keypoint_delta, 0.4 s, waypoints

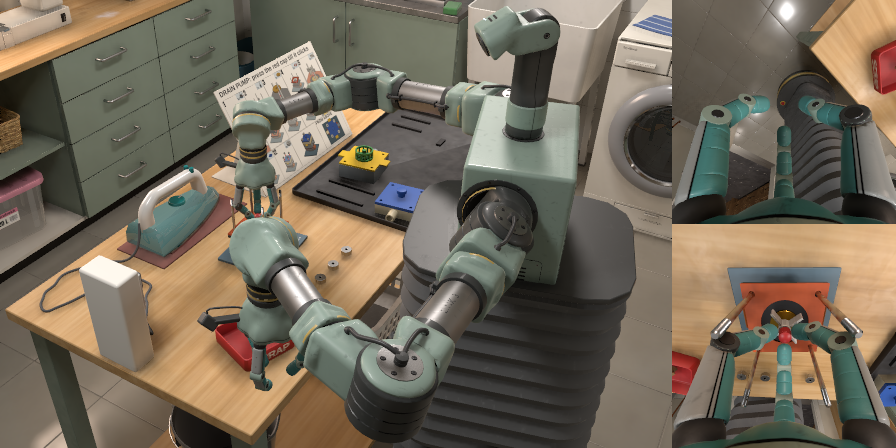R -185 956 1420, -1 100 1, 83 0 56, 18, tips 0 -17 146, 16 9 146, -14 9 146. L -99 837 812, 0 100 0, -65 0 76, 37, tips 0 27 146, 23 -13 146, -23 -13 146. Base. Camera 1060, 0 57 82, 100 0 0

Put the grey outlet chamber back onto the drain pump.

R499485502515500507491500491t500509500i494497500m507496500 L500500500500500500500500500t500499500i500500500m500501500 B500500500
